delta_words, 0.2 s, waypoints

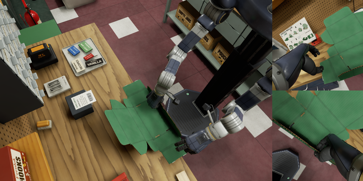R 176 978 440, 38 89 25, -75 45 -49, 0, tips 15 38 122, 19 53 124, 4 53 124, -12 50 121, -28 52 109. L 256 879 203, -27 96 3, 82 21 53, 45, tips 15 -17 124, 24 -77 125, 6 -77 125, -10 -40 67, -22 -39 59. Base. Camera 1899, 4 88 47, 100 -5 0

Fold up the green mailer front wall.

R left 2 down 2 near 2 tipaway 3 tipright 4t502520492i501486493m500493496r500496498l500500500 L near 1 tipaway 0 open 1t500500500i500499500m500500500r500500500l500502498 B500500500
